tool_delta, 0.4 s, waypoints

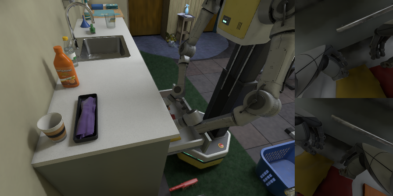R 114 823 723, -12 95 -28, -95 -18 -24, 17, tips 16 34 134, 25 67 136, 7 67 135, -11 67 131. L 127 818 604, -26 95 19, 93 20 30, 16, tips 16 -35 134, 25 -67 135, 7 -67 135, -12 -68 131. Base. Camera 1505, 2 66 75, 100 -3 0

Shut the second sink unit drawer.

R463455409478499498501t500500500i500500500m500500500r500500500 L498562404501505509500t500501500i500500500m500500500r500500500 B500500500
